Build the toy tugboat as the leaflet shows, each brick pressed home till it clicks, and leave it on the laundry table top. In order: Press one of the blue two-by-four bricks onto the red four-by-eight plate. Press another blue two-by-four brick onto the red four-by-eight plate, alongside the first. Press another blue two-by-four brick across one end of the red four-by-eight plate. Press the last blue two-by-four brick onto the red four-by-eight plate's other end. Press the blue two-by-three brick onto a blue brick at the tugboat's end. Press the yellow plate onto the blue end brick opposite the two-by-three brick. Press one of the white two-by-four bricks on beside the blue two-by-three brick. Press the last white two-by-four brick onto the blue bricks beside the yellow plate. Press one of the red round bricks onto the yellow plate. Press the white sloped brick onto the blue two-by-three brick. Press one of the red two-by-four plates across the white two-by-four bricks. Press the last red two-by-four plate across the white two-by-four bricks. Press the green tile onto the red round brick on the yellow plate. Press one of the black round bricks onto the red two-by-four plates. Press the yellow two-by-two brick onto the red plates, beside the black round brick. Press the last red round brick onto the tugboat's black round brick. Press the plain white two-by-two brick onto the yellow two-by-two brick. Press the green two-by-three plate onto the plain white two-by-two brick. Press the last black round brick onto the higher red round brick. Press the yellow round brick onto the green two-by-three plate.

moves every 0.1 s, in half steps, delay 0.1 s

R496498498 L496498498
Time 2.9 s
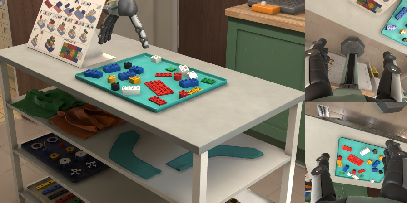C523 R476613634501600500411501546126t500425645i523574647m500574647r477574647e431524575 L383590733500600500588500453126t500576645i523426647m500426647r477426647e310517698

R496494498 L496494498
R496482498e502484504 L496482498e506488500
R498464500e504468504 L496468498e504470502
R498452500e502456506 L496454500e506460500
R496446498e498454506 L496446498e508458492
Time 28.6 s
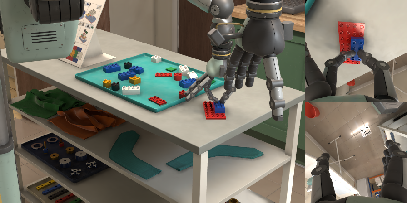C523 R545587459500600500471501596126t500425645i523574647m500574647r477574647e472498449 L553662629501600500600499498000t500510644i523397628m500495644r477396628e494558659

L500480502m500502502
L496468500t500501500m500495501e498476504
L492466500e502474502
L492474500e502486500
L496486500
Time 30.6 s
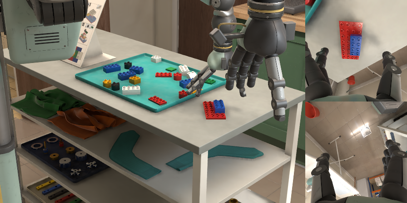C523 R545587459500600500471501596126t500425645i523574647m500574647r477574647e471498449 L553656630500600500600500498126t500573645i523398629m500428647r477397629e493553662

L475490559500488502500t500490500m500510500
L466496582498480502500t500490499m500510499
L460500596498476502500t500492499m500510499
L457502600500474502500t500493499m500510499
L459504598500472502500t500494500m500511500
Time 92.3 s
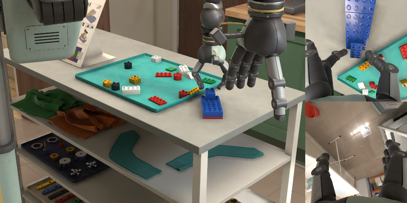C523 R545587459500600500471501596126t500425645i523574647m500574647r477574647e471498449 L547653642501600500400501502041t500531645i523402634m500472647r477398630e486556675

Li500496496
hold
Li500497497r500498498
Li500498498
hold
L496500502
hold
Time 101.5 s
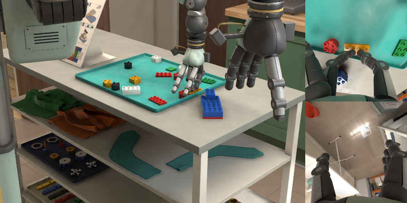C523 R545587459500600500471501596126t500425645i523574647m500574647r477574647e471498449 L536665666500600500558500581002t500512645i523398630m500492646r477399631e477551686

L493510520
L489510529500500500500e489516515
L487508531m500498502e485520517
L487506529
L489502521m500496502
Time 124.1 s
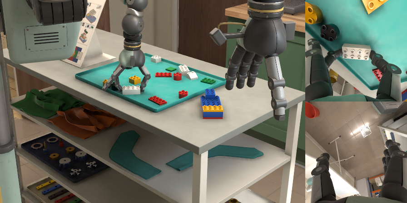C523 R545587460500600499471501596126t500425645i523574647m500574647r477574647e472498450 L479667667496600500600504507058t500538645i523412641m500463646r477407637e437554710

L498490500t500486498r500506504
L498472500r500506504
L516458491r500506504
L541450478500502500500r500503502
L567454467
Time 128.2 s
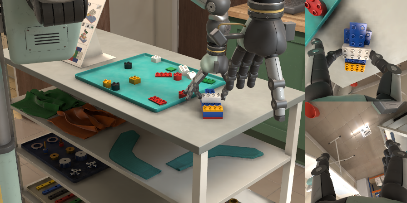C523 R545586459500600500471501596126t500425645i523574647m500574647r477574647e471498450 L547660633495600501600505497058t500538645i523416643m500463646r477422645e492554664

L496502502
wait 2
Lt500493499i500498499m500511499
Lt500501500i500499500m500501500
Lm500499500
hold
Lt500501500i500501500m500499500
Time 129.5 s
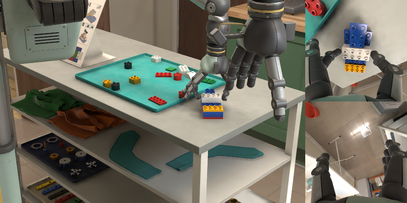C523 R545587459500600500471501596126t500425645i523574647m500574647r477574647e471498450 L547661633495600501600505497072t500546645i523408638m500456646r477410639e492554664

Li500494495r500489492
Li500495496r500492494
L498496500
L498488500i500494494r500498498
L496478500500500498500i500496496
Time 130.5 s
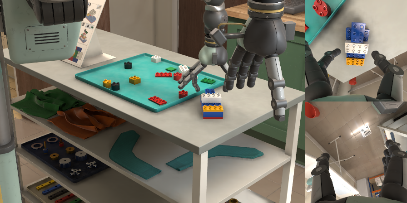C523 R545587460500600500471501596126t500425645i523574647m500574647r477574647e471498450 L546652634500600500600500497073t500547645i523397629m500456646r477397629e490549669

hold
Li500498498
Li500497497
Lt500480500i500496496m500515500r500499499
Lt500479502m500510503
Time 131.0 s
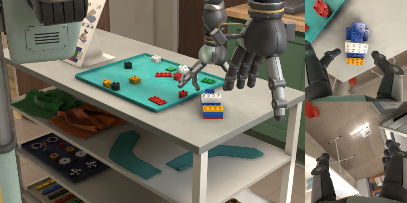C523 R545587459500600500471501596126t500425645i523574647m500574647r477574647e471498450 L547652634500600500600500498067t500544645i523399631m500458646r477397629e490549669

Lt500480501i500496496m500510502
Lt500480500m500510502
Lt500482499i500496496m500513500
Lm500513500
Lt500492499m500514499
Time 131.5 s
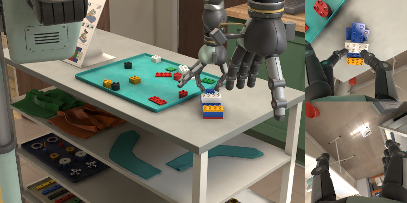C523 R545587459500600500471501596126t500425645i523574647m500574647r477574647e471498450 L546652634500600500600500498021t500515646i523399631m500477649r477396628e490549669

Lm500514498
hold
hold
hold
hold
L498506500
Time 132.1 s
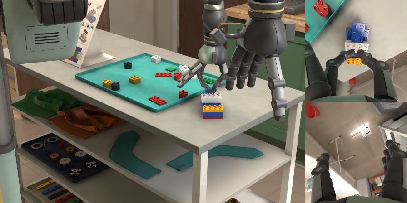C523 R545587459500600500471501596126t500425645i523574647m500574647r477574647e471498450 L546652634500600500600500497004t500512645i523399630m500490647r477396628e490549669

L498514498
L498516500
L498514502
L498516502
L498524500
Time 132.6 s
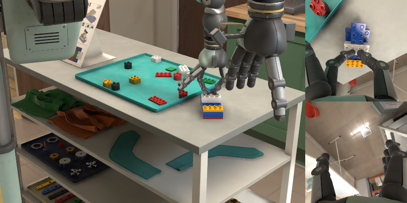C523 R545587459500600500471501596126t500425645i523574647m500574647r477574647e471498450 L547656634500600500600500498002t500512645i523399630m500492645r477396628e490551668

L498532500m500498502
L498538502m500496504
L494534502m500493504
L492526500t500504502m500491505
L494510500t500506503m500489505
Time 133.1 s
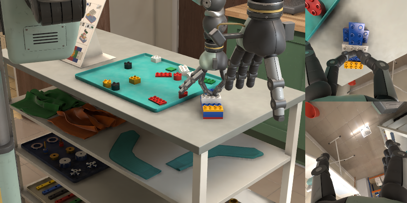C523 R545587459501600500471501596126t500425645i523574647m500574647r477574647e472498450 L548658633501600500600499498000t500509643i523399630m500495644r477396628e490553668

L496492500t500508504m500487505
L496478500
L496468500t500501500m500495502
L494470500t500498499m500501500
L494476500m500505499
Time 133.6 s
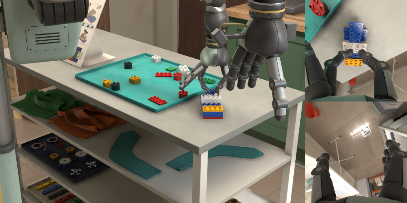C523 R545587459500600500471501596126t500425645i523574647m500574647r477574647e471498450 L548652633500600500600500498009t500513646i523399630m500486648r477396628e490550668

L496488500m500504499
L500494502
L500498502
hold
L496498502t500501500i500498498m500499500r500501501
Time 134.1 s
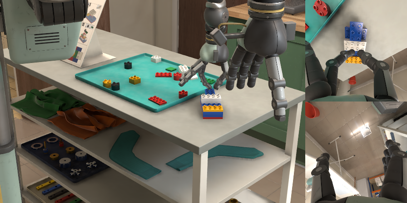C523 R545587459500600500471501596126t500425645i523574647m500574647r477574647e471498450 L548651633500600500600500498004t500512645i523399630m500490647r477396628e490549669

L493494514500498500500t500504500m500495500
L490490533500494500500t500508500m500492500
L485494561500478500500t500511500m500490500
L478500583500460500500t500512500m500489500
L474506593498448502500t500512500m500488500
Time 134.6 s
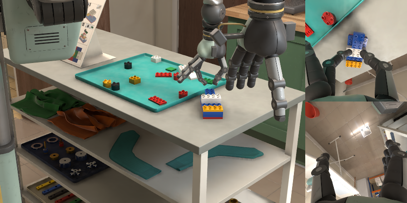C523 R545587459500600500471500596126t500425645i523574647m500574647r477574647e471498450 L545650645500600500599500514024t500522645i523399631m500480647r477397629e485549677

L474506595498442502500t500512500m500488500
L474508595500438500500t500513500m500488500e462508544
Re506498504 L476508593500438500500t500513500m500488500
L476506593500438502500t500513500m500488500
L472510595500438502500t500511500m500490500
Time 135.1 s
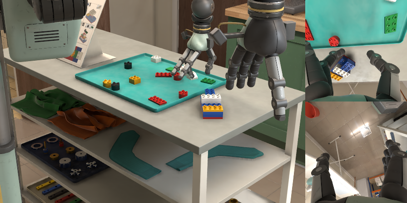C523 R545587459500600500471500596126t500425645i523574647m500574647r477574647e471498450 L538653671499600498576502565059t500539645i523399631m500462647r477397629e474553689

L477506597500436500500e467508530
L474508593500438500500e471508525
L476506595500438500500e475510521
L474506595500438500500
L476508593500438500500
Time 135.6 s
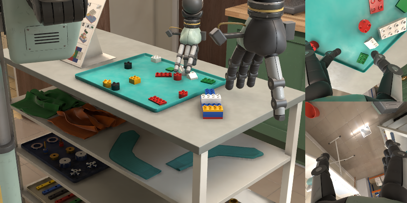C523 R545586460500600500471501596126t500425645i523574647m500574647r477574647e471497450 L532654697500600497525503597072t500546645i523399631m500456647r477397629e464555697

L476510591500440500500
L478512583500452500500
L479514571500468500500
L486516547500484500500
L491518522500494500500
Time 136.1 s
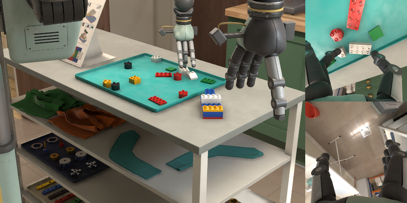C523 R545586460500600499471501596126t500425645i523574647m500574647r477574647e471498450 L527659717500600496487504599072t500546645i523399631m500456647r477397629e462559698

L496510506
hold
hold
hold
hold
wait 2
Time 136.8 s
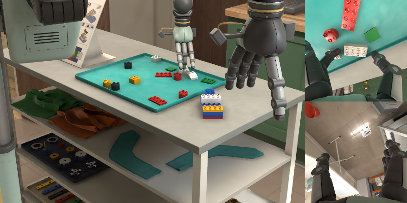C523 R545587460500600499471501596126t500425645i523574647m500574647r477574647e471498450 L527660718500600496487504599072t500546645i523399631m500456647r477397629e462560698

hold
L498500498
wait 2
L498498500
L498504500
L498514500
L498522498502500498500
L500520498
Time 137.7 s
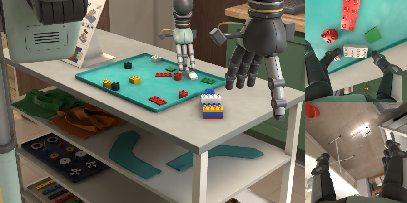C523 R545587460500600499471501596126t500425645i523574647m500574647r477574647e471498450 L528663718501600497487503599072t500546645i523399631m500456647r477397629e463562698

L498514500500500500500
L498512500
L498508498
hold
hold
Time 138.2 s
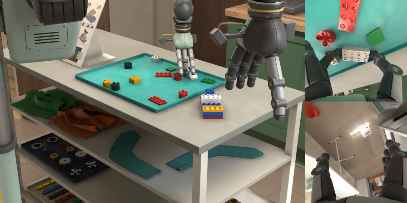C523 R545587460500600499471501596126t500425645i523574647m500574647r477574647e471498450 L528666718501600497487503599072t500546645i523399631m500456647r477397629e464564697

L496498500
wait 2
Lt500499500i500498498m500501500
Lt500496500m500505500
Lt500492500m500508500
Lt500491499i500498498m500505499
Lt500496499m500505499
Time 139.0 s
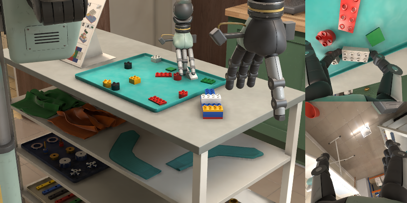C523 R545587460500600499471501596126t500425645i523574647m500574647r477574647e471498450 L528666718501600497487503599062t500542645i523400631m500461647r477397629e464564697

Lt500499499
Lt500495499i500499499m500513498r500504503
Lt500489499i500503502m500519497r500506505
Lt500487498i500506504m500521496r500506505
Lt500485498i500506505m500521496r500506505
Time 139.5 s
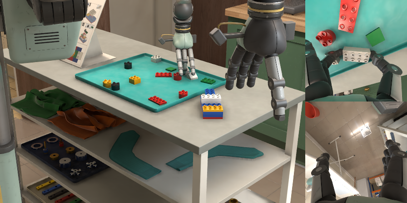C523 R545587460500600499471501596126t500425645i523574647m500574647r477574647e471498450 L528666718501600497487503599058t500540645i523404635m500464646r477401632e464564697

Li500504503r500506505
Lt500485498r500507505
Li500502501r500507504
L498496500r500507504
L498480500i500502501r500507504
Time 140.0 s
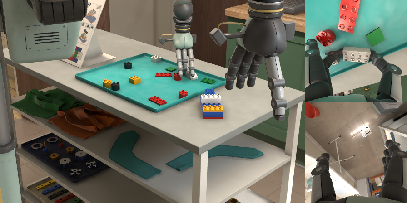C523 R545587460500600499471501596126t500425645i523574647m500574647r477574647e471498450 L528666718501600497487503599058t500540645i523411640m500464646r477411639e464564697

L500462492i500504502r500507504
L504452466500494500500i500504502r500507504
L509452438500486500500i500504502
L512464425500474500500i500505502r500504502
L514478421500466500500e504492496
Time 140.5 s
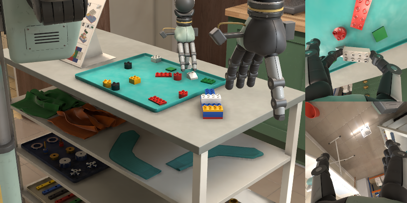C523 R545586460500600499471501596126t500425645i523574647m500574647r477574647e471498450 L530656709501600497479503598058t500540645i523416642m500464646r477420644e461559699

L512490421500464500500i500505502e514496493
L514492421500464500500e520492489
L512494423500462500500e523494487
L512494421500462500500e525494483
L512494421498462500500e529494481
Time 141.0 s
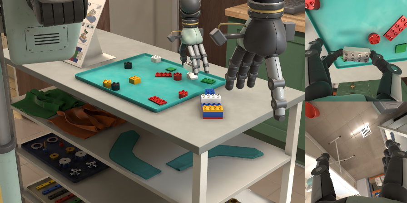C523 R545587460500600500471501596126t500425645i523574647m500574647r477574647e471498450 L534654688502600498447503585058t500540645i523421644m500464646r477422645e464557697

L512494421498462500500e533496478
L512494423500462500500e535492474
L514492423500462500500e537490470
L514494423500462500500e537498468
L512494425500464500500e538494466
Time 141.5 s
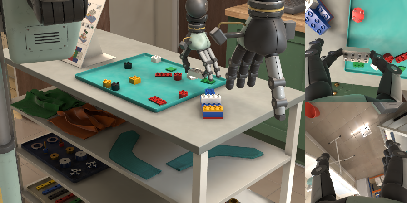C523 R545587460500600499471501596126t500425645i523574647m500574647r477574647e471498450 L538652666502600498421503561058t500540645i523421644m500464646r477422645e473555690

L512492425500464500500e538496464
L514492423500462498500e538490460
L510496423500462500500e540492456
L514492423500462498500e540490454
L512496423500462500500e540492448
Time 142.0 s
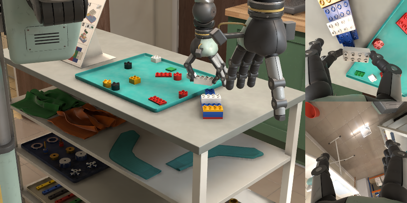C523 R545586459500600499471501596126t500425645i523574647m500574647r477574647e471497450 L543651645503600500405503530058t500540645i523421645m500464646r477422645e483552680

L512496423500464500500e540494446
L512498425500470500500
L513502429500478500500
L506512452500488500500
L503516476
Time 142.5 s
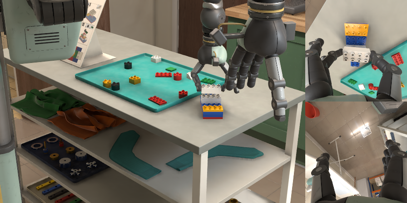C523 R545587459500600500471501596126t500425645i523574647m500574647r477574647e471498450 L547651625503600501400503503058t500540645i523421645m500464646r477422645e491554666

L500512494
L496504500500500498500
hold
hold
hold
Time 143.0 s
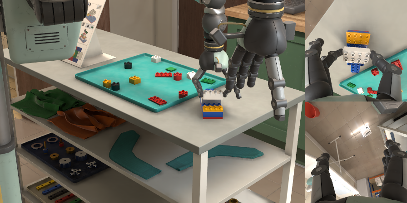C523 R545587460500600499471501596126t500425645i523574647m500574647r477574647e471497450 L547654623503600501400503503058t500540645i523421645m500464646r477422645e491555666

L498498502
L498498504
hold
hold
hold
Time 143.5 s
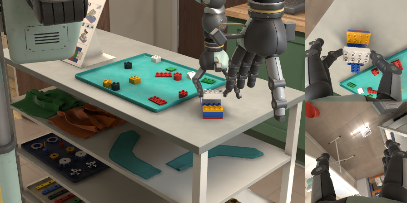C523 R545587459500600500471501596126t500425645i523574647m500574647r477574647e471498450 L547654623503600501400503503058t500540645i523421645m500464646r477422645e491555666

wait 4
L496500502500498500500
L494502502500496500500
L494506502
L496510500
L498512500
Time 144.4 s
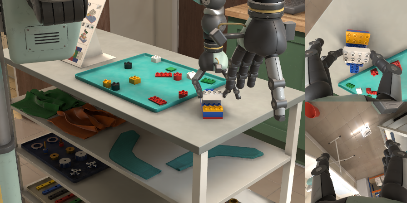C523 R545587459500600500471501596126t500425645i523574647m500574647r477574647e471498450 L547655624503600501400503501058t500540645i523421645m500464646r477422645e491556666

L498512502502500500500
L498510502
L498508502500500500500
L496506502
L496508502
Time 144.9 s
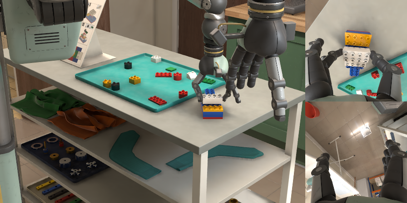C523 R545587459500600500471501596126t500425645i523574647m500574647r477574647e471498450 L547658624503600501400503501058t500540645i523421645m500464646r477422645e492558665

L498508502
L498508502
L498508500
L496506500
L496502500
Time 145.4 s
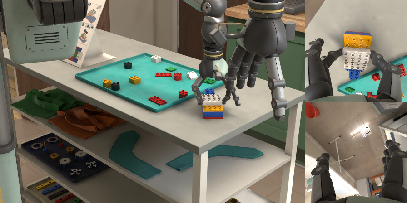C523 R545587459500600500471501596126t500425645i523574647m500574647r477574647e471497450 L547660624503600502400503501058t500539645i523421645m500464646r477422645e492559665

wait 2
Lt500493499m500511498
Lt500499500m500500501
Lt500501500m500499500
hold
Lt500501500m500500499
Lt500501500
Lt500506500i500498499m500495500r500498499
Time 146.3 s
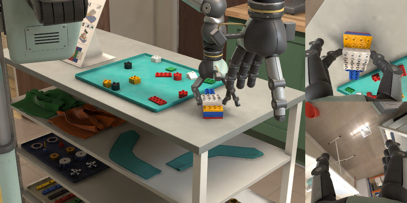C523 R545587459500600500471501596126t500425645i523574647m500574647r477574647e471498450 L547661624503600501400503501062t500541645i523421645m500461646r477422645e492559665

Lt500508500i500488494m500492500r500487493
L498494502t500513500i500476485m500494500r500476484
L498488502t500506500m500497500
L498476502t500499500
L498466506498500502500t500500501i500497497m500510500r500496497
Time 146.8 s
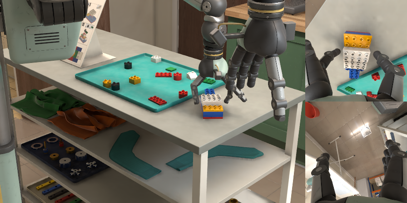C523 R545587459500600500471501596126t500425645i523574647m500574647r477574647e471498450 L547658624503600501400503501078t500551645i523399631m500455646r477399631e492558665

L498464510498500504500t500486500i500501501m500528496r500503503e504472498
L497472514498500504500t500499500i500498498m500499500r500499499e504472500
L498482510498500504500t500498500m500490501e504482496
Lt500501500m500485502
Lt500500499i500496497m500493500r500497497
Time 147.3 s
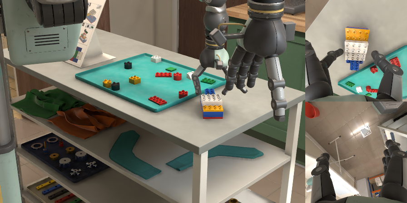C523 R545587460500600500471500596126t500425645i523574647m500574647r477574647e471498450 L547653626500600500400500501071t500546645i523400632m500458647r477400631e492553666

L496498502
L496498502i500498498
Lt500480500i500498498m500515500r500495496
Lt500480502i500499499m500511502
Lt500480502m500511502r500497497
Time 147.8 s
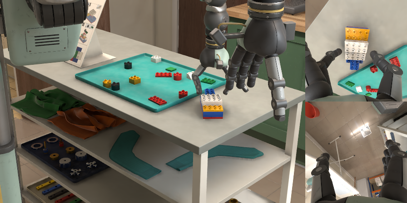C523 R545587459500600500471501596126t500425645i523574647m500574647r477574647e471498450 L547652626500600500400500501052t500535646i523397628m500465647r477397629e491552666

Lt500480500m500511501
Lt500482498m500512500
Lm500513500
Lt500492499m500513499
Lm500513499
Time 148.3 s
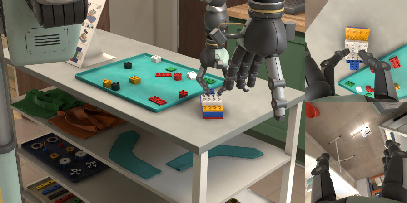C523 R545587459500600500471501596126t500425645i523574647m500574647r477574647e471498450 L547652626500600500400500501014t500513645i523396628m500481648r477396628e491553666

Lm500510498
hold
hold
L498506500500502498500m500501500
L498514500
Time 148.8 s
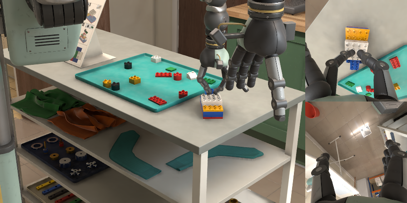C523 R545587459500600500471501596126t500425645i523574647m500574647r477574647e471498450 L547653626500600500400500501003t500511645i523396628m500490646r477396628e491553666

L496516502
L498514502
L498516500
L496524500
L496534500t500498499m500497502
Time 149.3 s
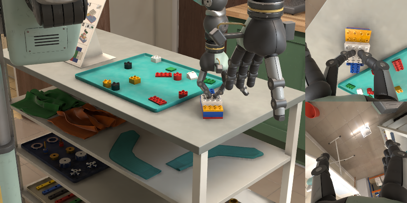C523 R545587459500600500471501596126t500425645i523574647m500574647r477574647e471498450 L547656626501600500400501502002t500512645i523396628m500493645r477396628e492555665

L494536502m500494504
L494534502t500495498
L492530502t500493497m500493504
L490514502t500491497
L488496503
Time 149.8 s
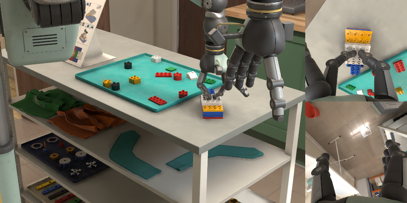C523 R545587459500600500471500596126t500425645i523574647m500574647r477574647e472498450 L547657626501600500400501502002t500512645i523396628m500493644r477396628e492556665

L490482502t500498500m500497503
L494472502t500500501m500499503
L494468500m500500501
L494474500t500502501m500501500
L496488500m500501499
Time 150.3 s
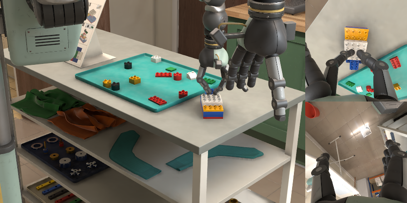C523 R545586459500600500471501596126t500425645i523574647m500574647r477574647e471498450 L546651626501600500400501502003t500510645i523396628m500489648r477396628e491553667

L498496500t500501500
hold
hold
hold
hold
